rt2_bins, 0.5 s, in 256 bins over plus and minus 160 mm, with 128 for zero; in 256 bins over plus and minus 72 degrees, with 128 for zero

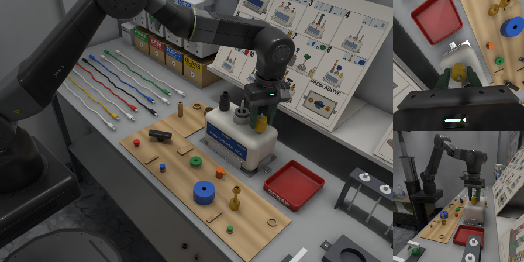R 604 -403 937, -1 0 -100, -88 48 1, 41. Base. Camera -50 -762 1510, 56 52 -65, 69 -73 1

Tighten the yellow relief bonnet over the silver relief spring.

0 128 128 128 128 128 129 185 128 128 128
